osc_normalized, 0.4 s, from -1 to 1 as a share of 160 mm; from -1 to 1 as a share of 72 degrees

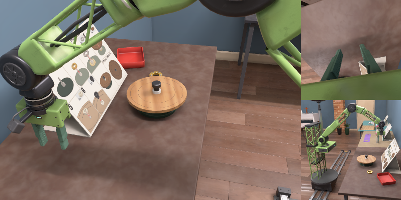R 968 28 161, 0 0 -100, 99 12 0, 50. Base. Camera 526 439 702, 30 -74 -60, -94 -35 -3

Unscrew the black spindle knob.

[0.000, 0.000, 0.000, 0.000, 0.000, 0.000, 0.03, -0.060, 0.566, -0.167]
